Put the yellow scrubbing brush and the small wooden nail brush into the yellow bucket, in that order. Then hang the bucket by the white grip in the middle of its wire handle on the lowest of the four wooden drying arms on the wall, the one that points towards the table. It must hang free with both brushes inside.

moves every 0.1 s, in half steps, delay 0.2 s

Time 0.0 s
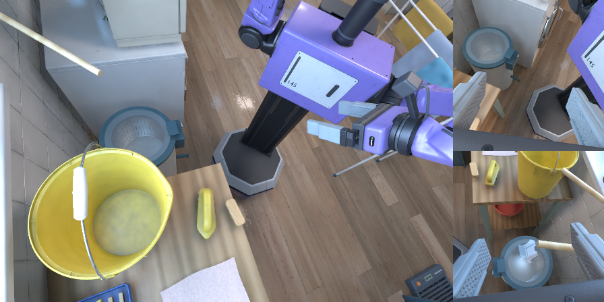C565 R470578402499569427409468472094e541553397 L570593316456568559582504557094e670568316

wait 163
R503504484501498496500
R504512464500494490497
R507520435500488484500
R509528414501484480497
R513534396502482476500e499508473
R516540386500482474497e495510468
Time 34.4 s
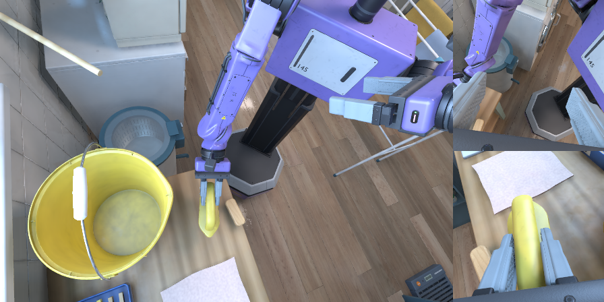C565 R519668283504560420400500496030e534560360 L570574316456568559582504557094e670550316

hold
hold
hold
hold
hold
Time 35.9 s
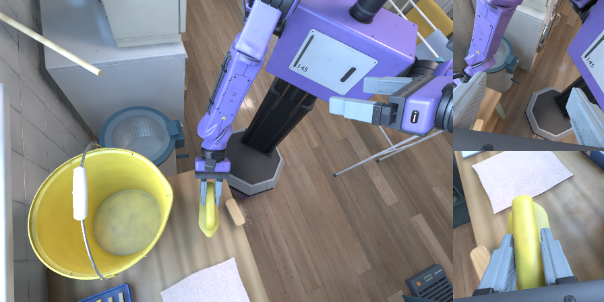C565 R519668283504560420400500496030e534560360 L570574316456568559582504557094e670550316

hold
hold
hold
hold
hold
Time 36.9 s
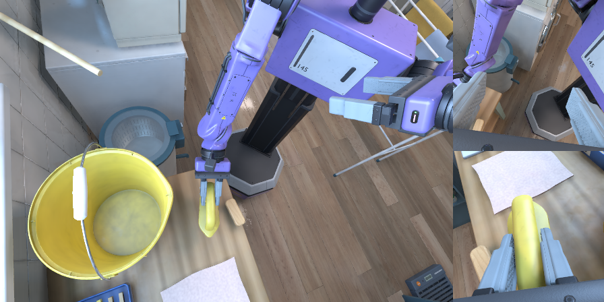C565 R519668283504560420400500496030e534560360 L570574316456568559582504557094e670550316

hold
hold
hold
hold
hold
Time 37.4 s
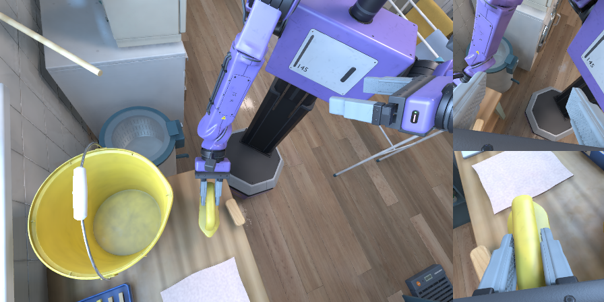C565 R519668283504560420400500496030e534560360 L570574316456568559582504557094e670550316

hold
R496484505498496499500
R492464506498494499500
R485436511497490497500
R482414516497486497500e466446563
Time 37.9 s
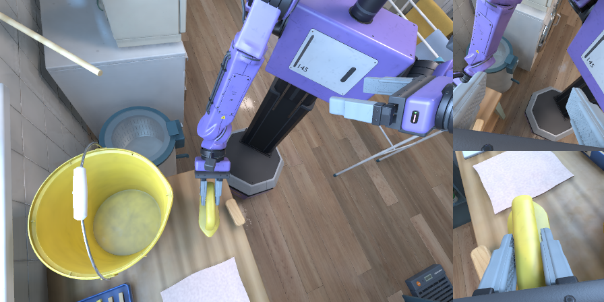C565 R518667283505559420400500494030e533559360 L570574316456568559582504557094e670550316

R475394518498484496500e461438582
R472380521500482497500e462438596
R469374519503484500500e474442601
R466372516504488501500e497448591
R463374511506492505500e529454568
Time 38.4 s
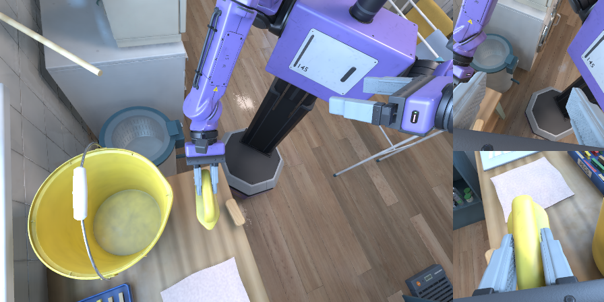C565 R514646287515559420401502484030e526548375 L570574316456568559582504557094e670549316

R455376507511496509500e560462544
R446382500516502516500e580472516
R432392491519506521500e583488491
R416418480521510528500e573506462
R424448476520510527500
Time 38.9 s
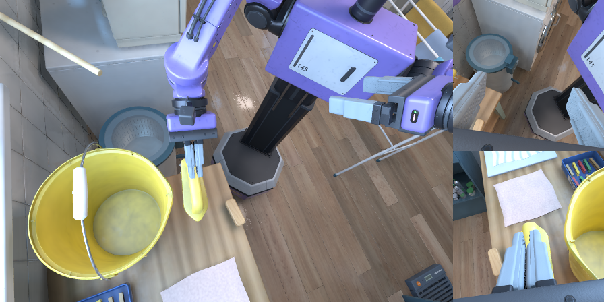C565 R504619289514565425402498480000e533538389 L570574317456568559582504557094e670550316

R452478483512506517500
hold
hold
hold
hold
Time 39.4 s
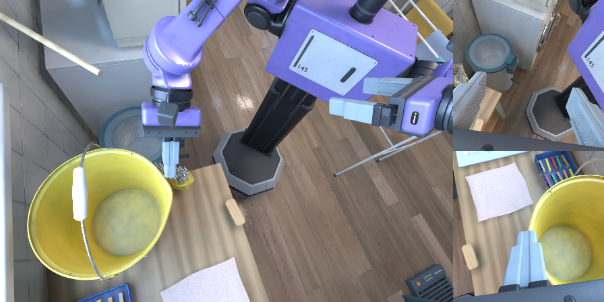C565 R492610285501573432402486483000e543540382 L570574316456568559582503557094e670550316

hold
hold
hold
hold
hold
